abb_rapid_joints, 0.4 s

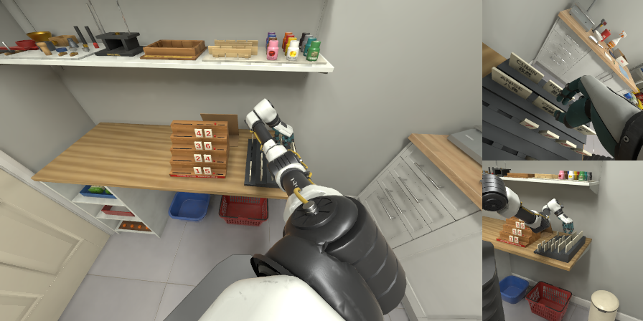R joints 38 41 51 -7 -110 105, 360 -674 148, -3 -3 -100, -75 -66 4, 18, tips 15 31 124, 24 63 125, 6 64 126, -10 40 66, -22 39 59. Torso joints 441. Base. Head -45 46. Camera 49 -64 686, 49 -49 -72, -70 -71 0
MoveAbsJ [38.2,41.2,50.9,-6.9,-109.6,105.0], vmax, fine, tool0;
g_MoveTo 17.9;
Set_thumb [15.0,30.6,124.1];
Set_index [23.5,63.2,125.5];
Set_middle [6.3,63.8,125.7];
Set_ring [-9.8,40.4,65.6];
Set_little [-21.7,38.9,59.1];
Set_torso [441.4];
Set_base [0.0,0.0,0.0];
Set_head [-44.8,45.7];

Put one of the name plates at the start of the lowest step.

MoveAbsJ [37.6,41.6,48.7,-6.4,-107.9,106.3], vmax, fine, tool0;
g_MoveTo 18.2;
Set_thumb [15.1,30.4,124.1];
Set_index [23.5,63.7,125.5];
Set_middle [6.2,63.6,125.6];
Set_ring [-9.9,40.0,65.2];
Set_little [-21.1,38.8,58.3];
Set_base [0.0,-0.1,0.0];
Set_head [-44.6,45.7];
